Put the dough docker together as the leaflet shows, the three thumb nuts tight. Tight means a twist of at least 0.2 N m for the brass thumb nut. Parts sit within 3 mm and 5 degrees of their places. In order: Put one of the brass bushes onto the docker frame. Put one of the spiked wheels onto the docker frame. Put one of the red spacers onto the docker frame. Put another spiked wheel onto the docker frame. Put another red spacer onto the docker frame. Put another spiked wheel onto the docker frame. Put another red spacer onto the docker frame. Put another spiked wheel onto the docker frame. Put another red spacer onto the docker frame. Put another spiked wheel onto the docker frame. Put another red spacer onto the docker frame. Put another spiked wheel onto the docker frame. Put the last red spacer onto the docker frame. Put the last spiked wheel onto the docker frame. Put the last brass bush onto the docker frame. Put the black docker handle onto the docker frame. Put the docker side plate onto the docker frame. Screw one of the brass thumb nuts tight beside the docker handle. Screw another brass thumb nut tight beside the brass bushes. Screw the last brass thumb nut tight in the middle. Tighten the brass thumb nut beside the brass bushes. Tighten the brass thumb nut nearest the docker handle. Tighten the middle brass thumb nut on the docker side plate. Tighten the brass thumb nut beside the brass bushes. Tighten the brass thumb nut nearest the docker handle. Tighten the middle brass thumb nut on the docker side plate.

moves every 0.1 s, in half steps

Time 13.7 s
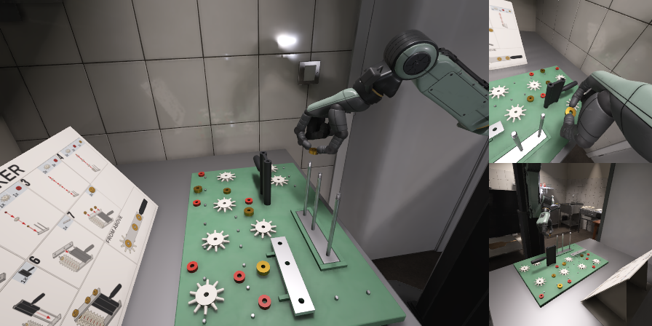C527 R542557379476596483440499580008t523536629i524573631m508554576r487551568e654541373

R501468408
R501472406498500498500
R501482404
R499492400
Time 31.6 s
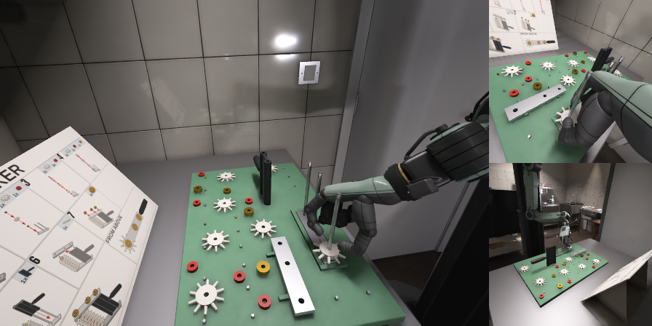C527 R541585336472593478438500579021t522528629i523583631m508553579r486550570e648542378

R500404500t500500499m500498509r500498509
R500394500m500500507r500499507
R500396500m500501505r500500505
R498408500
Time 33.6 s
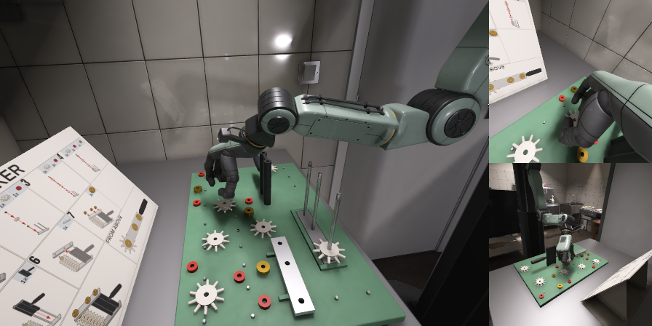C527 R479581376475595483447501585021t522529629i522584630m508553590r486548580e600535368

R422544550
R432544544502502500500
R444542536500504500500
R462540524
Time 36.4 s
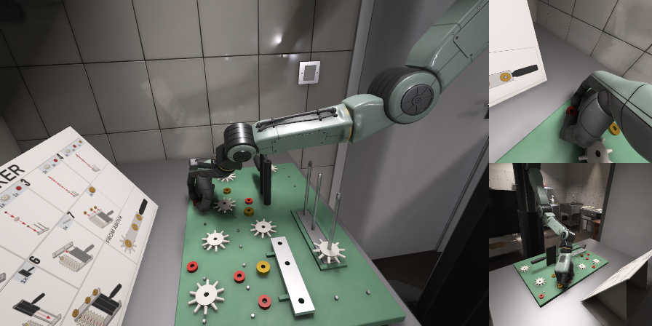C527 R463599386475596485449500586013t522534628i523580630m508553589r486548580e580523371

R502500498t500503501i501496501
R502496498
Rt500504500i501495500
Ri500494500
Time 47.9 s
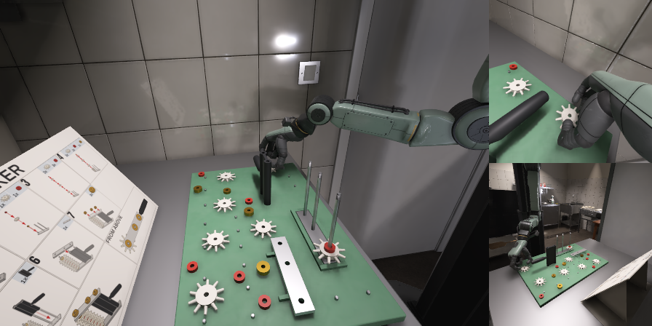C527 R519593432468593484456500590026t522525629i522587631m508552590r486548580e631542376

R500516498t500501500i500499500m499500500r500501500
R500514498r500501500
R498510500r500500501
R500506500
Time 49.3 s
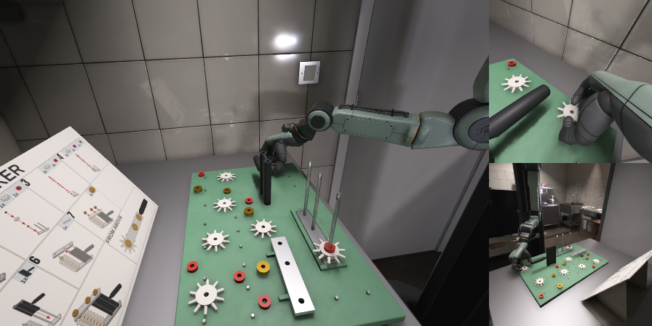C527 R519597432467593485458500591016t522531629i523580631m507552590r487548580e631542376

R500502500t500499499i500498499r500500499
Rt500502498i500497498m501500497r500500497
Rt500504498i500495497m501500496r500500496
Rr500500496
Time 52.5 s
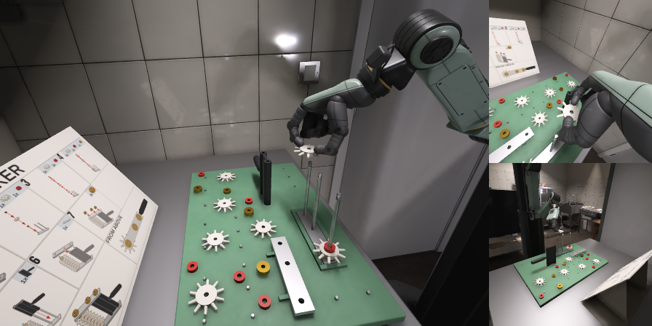C527 R534550365470593480442499581016t523531629i523580631m508554576r486551568e644542373

R517504412498494500500
R514510428
R508516454498496498500
R504518478
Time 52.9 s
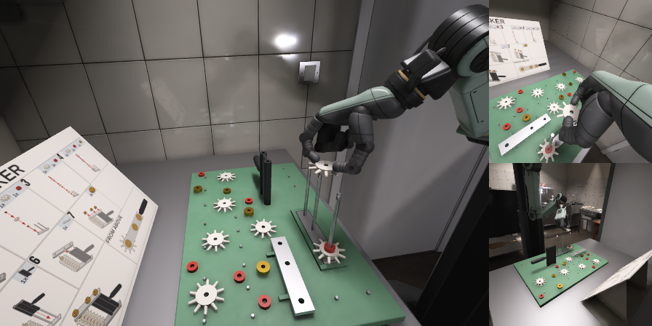C527 R538551348471593479439499579016t523531629i523580631m508554576r486551568e642542373

R502514490
R502508496
R500504498
hold
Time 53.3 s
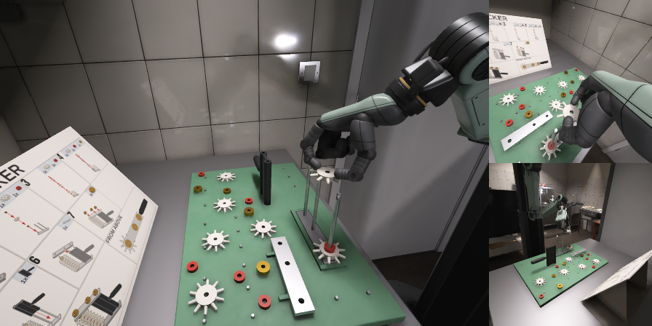C527 R538554346472593478438500579016t523531629i523580631m508554576r486551568e643542374

R500500500
hold
hold
R502498492
R504498482
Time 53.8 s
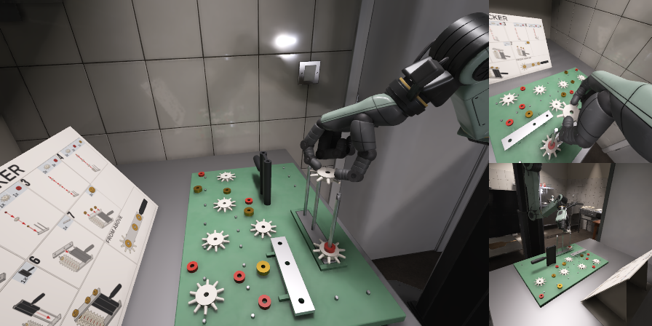C527 R538554345472593478438500579016t523531629i523580631m508554576r486551568e643542374

R506502474
R506506470
R508506470
R508506472
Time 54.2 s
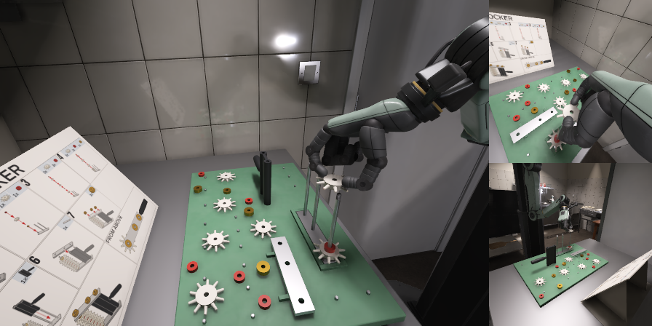C527 R539555340471593478439500579016t523531629i523580631m508554576r486551568e641542373

R506504478
R502502486
R500504492
R500508498
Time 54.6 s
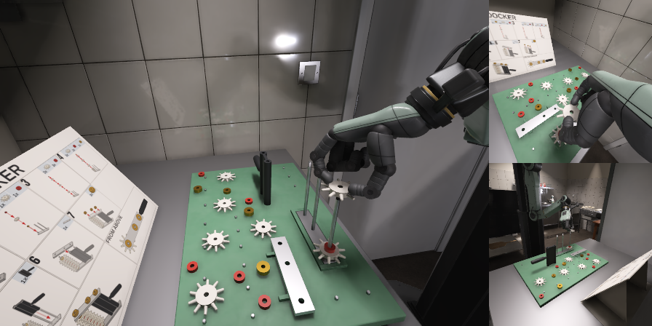C527 R540556335472593478438500579016t523531629i523580631m508554576r486551568e640542373

R500510500
R500512500
hold
hold
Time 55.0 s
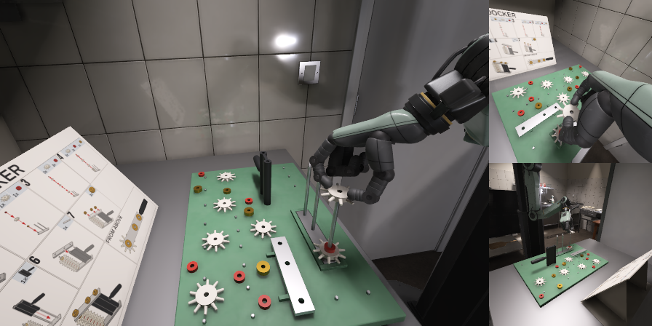C527 R540558335472593478438500579016t523531629i523580631m508554576r486551568e641542373

hold
R500516502
R500530502
R502524500
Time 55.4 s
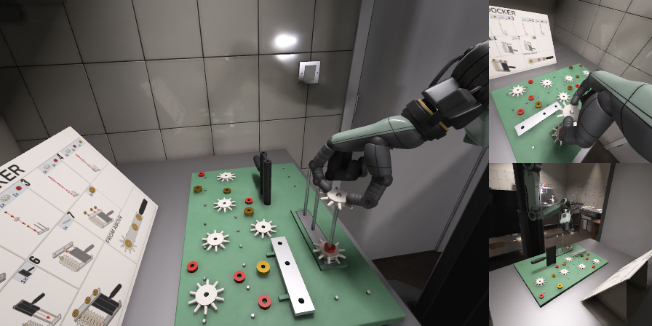C527 R540561336472593478438500579016t523531629i523580631m508554576r486551568e642542374

hold
R500500500
hold
R500504500
R500528500
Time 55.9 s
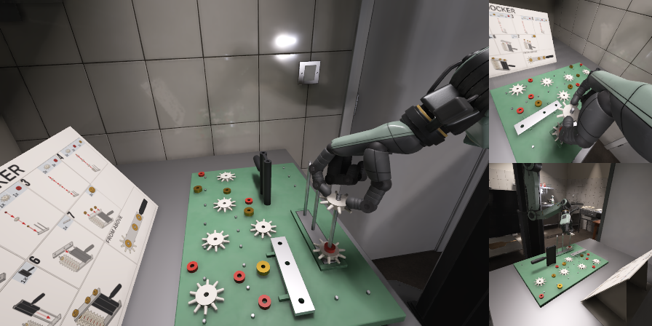C527 R540563336472593478438500579016t523531629i523580631m508554576r486551568e643542375

R500554500
R500574500
R500582500
R500576500
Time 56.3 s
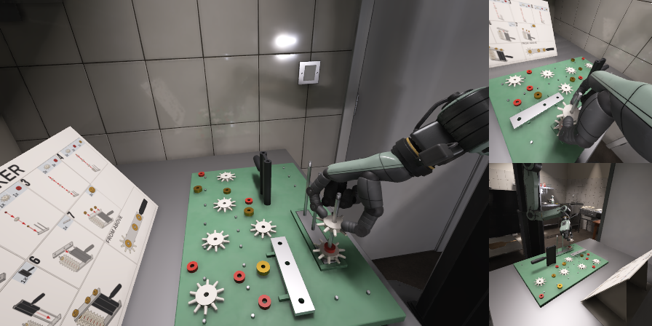C527 R540578335472593478438500579016t523531629i523580631m508554576r486551568e646542377

R500562502
R502546502
R502532500
R500516500
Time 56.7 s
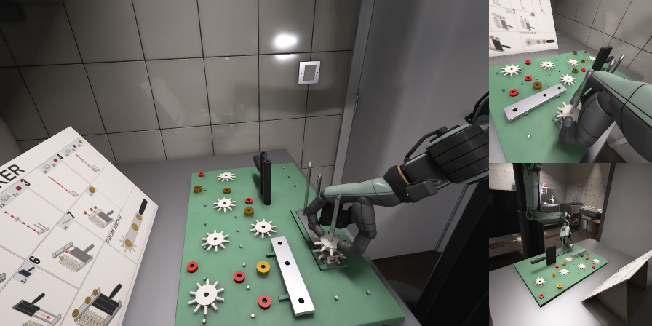C527 R541588336472593478438500579016t523531629i523580631m508554576r486551568e648542378

R500504500
hold
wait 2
R500500500t500502499i500497499r500501500
R500498500t499500500i500499500r500500499
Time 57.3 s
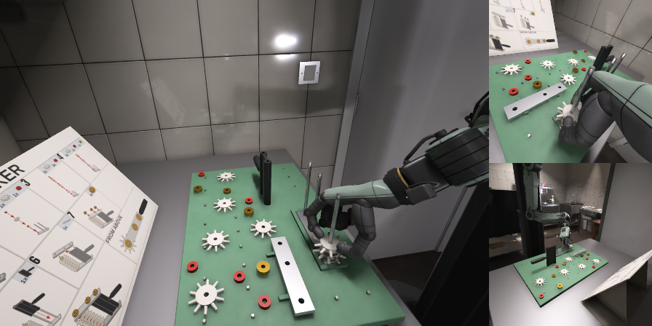C527 R541589336472593478438500579016t523531629i523580631m508554576r486551567e648542378

Rt500499500i500501500r500499500
R500494500r500499500
R500474500t500498500i500502500
R500450500t500497500i499504500m500499506r500499506
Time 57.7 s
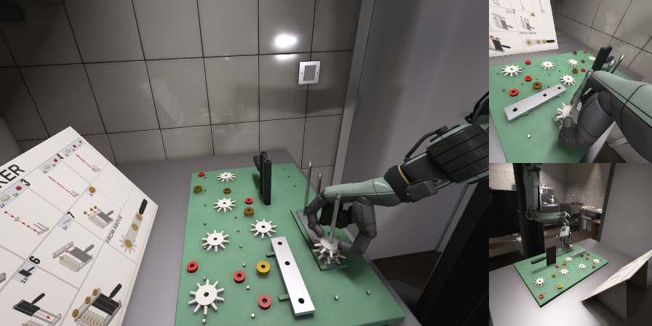C527 R541586336472593478438500579018t523530629i523581631m508554576r486550567e648542378

R498424500m500498509
R498408500m500498509r500499507
R500402500m500500507r500499507
R498404498
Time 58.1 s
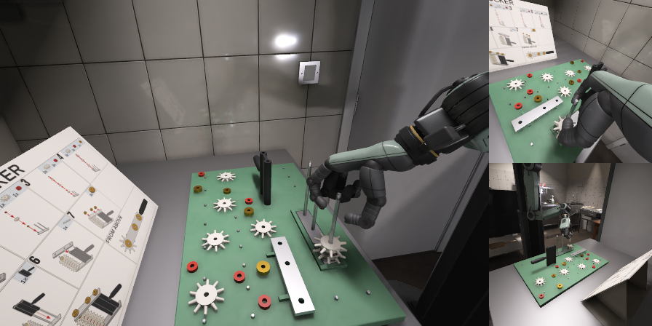C527 R540570336472593478438500579021t522527629i522584631m508551585r487549575e645542376

R494420498m500501503
R488442500502498500500r500500502
R466472500502492500500
R442498498502484498500
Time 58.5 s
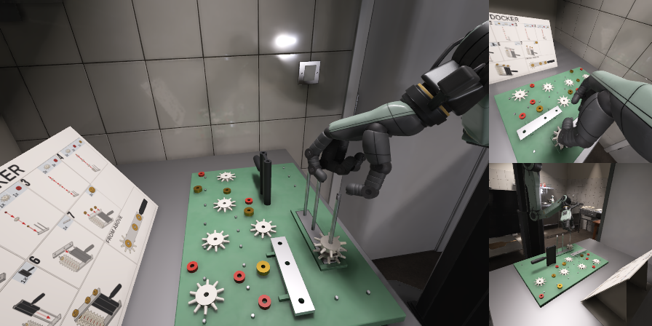C527 R538555335472593478437499578022t522527629i522584631m508552589r487548579e638542371

R424522496502476498500
R412538495502468500500
R410544495502466500500
R414544497502464500500
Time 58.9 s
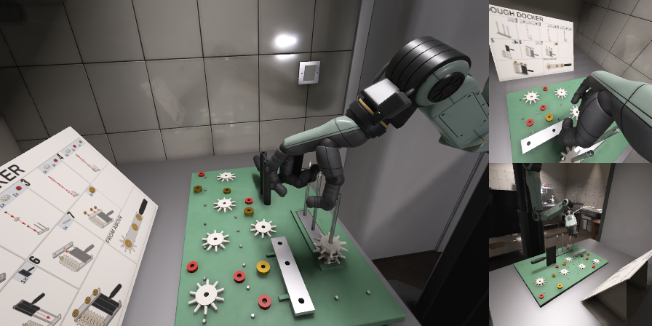C527 R519562334480594474421500561022t522527629i522584631m508552589r487548580e630542367

R418544498500464502500
R420546496500464502500
R422546496502464502500
R422544498502466500500
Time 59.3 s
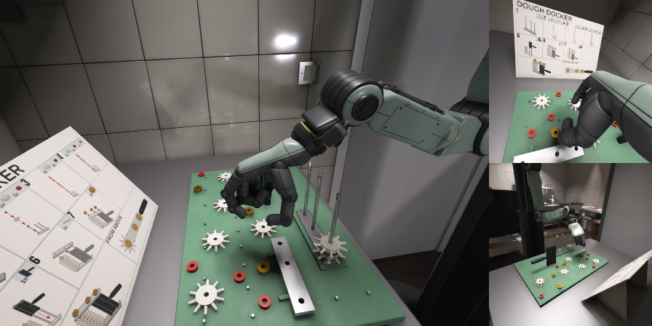C527 R502571333488595471407500537022t522527629i522584631m508552589r487548580e619540366

R420544498502466500500
R418546496502466502500
R422546496500468502500
R430544496500470500500
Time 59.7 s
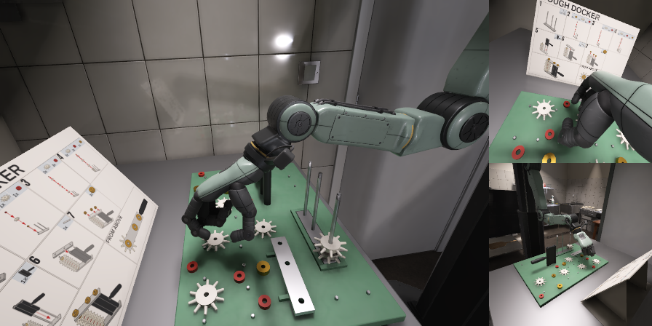C527 R487580332496595470401500515022t522527629i522584631m508552589r487548580e602535365

R436542496502474502500
R442542498502480502500
R454542496500484500500
R472538498500488500500
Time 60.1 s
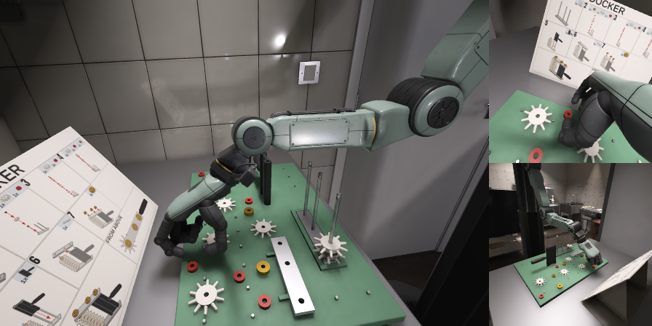C527 R472590332502596471400501495022t522527629i522584631m508552589r487548580e586527365

R488532500500494502500
R496518500
hold
hold
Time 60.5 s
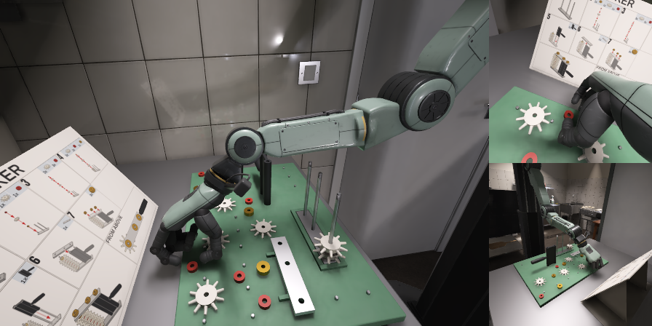C527 R470594332503596471400500492022t522527629i522584631m508552589r487548580e583525365

R502502498
hold
Rt500501500i500499500
R500506500t500505500i501496500
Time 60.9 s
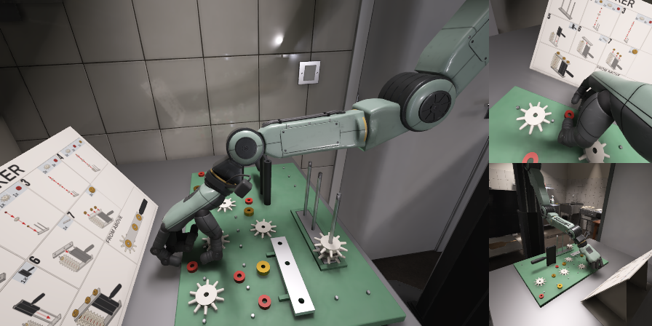C527 R471595332502596471400500492022t522527629i522584631m508552589r487548580e583525365

R500514500t500502499i500498499r500500499
R500518500t500500499i500499500r500501500
R500516500t500501500i500498500
R500512500t500499500i500499500
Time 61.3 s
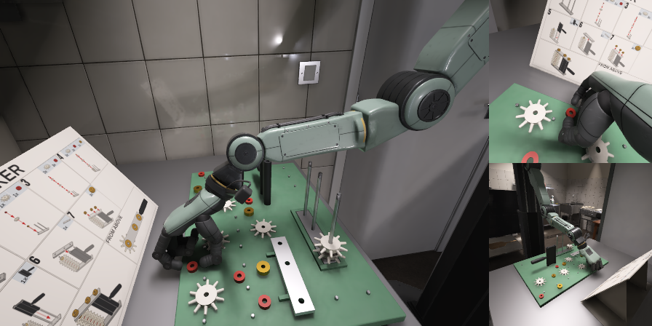C527 R471598331502596471400500492018t522530628i523582630m508552589r487549580e582525365

R502508500
R502504500t500502500i500499500
Rt500502500i500498500r500500499
R500502500t500504499i501496499m500500497r500500497
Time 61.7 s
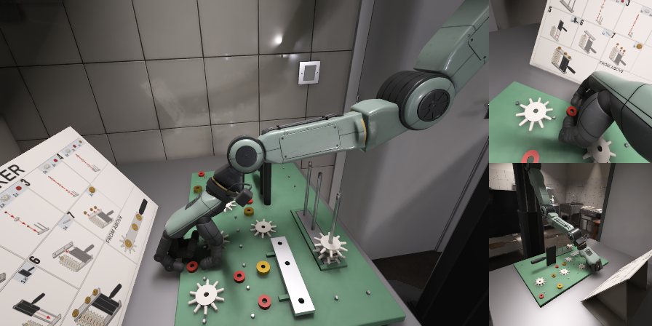C527 R471599331502596471400500492016t523531629i523580630m508552589r487549580e582525365

Rt500506498i501494498m500500496r500500496
Rt500500501i500500501m500500501r500499501
R500498500t500501501i500499501
R500494500t500502501i500497501
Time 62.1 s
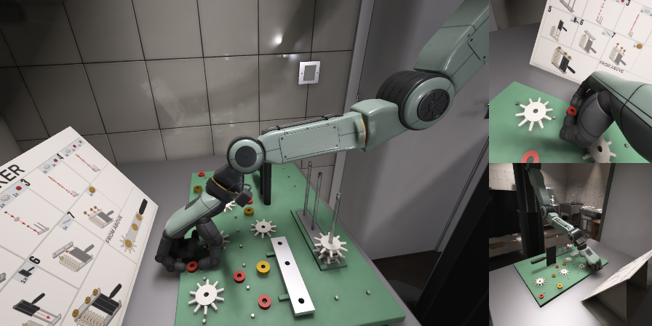C527 R471599331502596471400500492012t523534628i524577630m508552589r487548579e582525365

Rt500504500
Rt500504500i501495500
R500498500t500504500i501495500
Rt500498500i500499500
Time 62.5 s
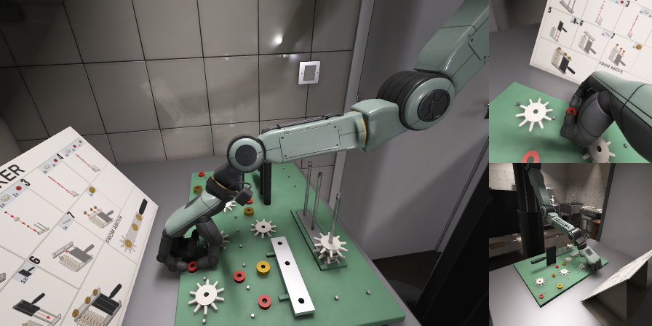C527 R471598331502596471400500492005t523537629i524572631m508552589r487548580e582525365

Rt500500499i500499499m500500499r500501499
Rt500502498i500498498m500499496r500500496
hold
Rt500503499i500497499m500500496r500500496
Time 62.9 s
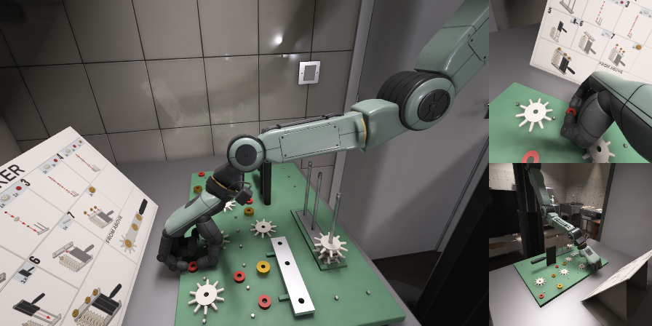C527 R471598331502596471400500492005t523537628i524572630m508552587r487548577e582525365

Ri501496499m500500496r500500497
Rt500503499m500500496r500500497
Rm500500496r500501497
hold
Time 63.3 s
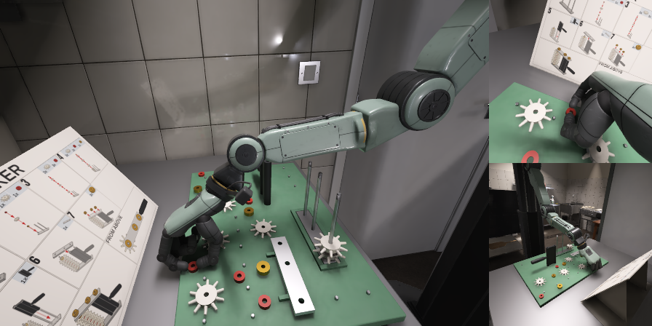C527 R471598332502596471400500492005t523537628i524571631m508552582r487548573e582525365

Rm500501497r500501498
Rr500501498
R500490500
R502474500
